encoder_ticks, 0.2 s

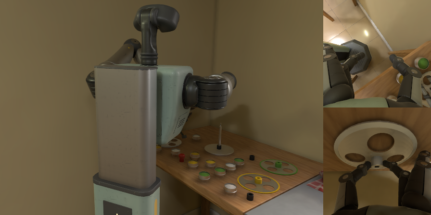R joints 93 1 -125 73 -22 8 10, 612 159 26, 18 53 -83, -95 33 0, 25, tips 0 -23 144, 23 96 135, 0 20 146, -23 96 135. L joints 119 11 -125 134 -72 23 41, 300 196 126, -19 46 -87, 93 36 -1, 59, tips 0 40 145, 23 -101 131, 0 -38 147, -23 -102 129. Torso joints 714. Base. Camera -836 -468 582, 88 41 -22, 42 -91 1
3105,2055,621,2876,1798,2141,2167,25,0,-23,144,23,96,135,0,20,146,-23,96,135,3397,2169,628,3574,1225,2315,2518,59,0,40,145,23,-101,131,0,-38,147,-23,-102,129,714,0,0,2048

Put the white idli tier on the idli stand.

3134,2073,641,2908,1778,2143,2183,10,0,-17,143,23,97,134,0,11,143,-23,97,134,3397,2168,629,3575,1225,2315,2519,60,0,40,146,23,-104,128,0,-38,147,-23,-102,129,714,0,0,2048
